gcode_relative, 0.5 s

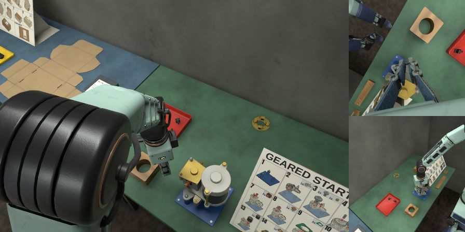R 384 122 1012, 0 0 -100, 64 77 0, 10. Base. Camera 163 -159 1719, 45 42 -79, 58 -81 -10

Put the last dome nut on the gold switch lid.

G91 G1 X7.9 Y-39.4 Z40.6 A0.3 B-0.2 C42.5 S6.6
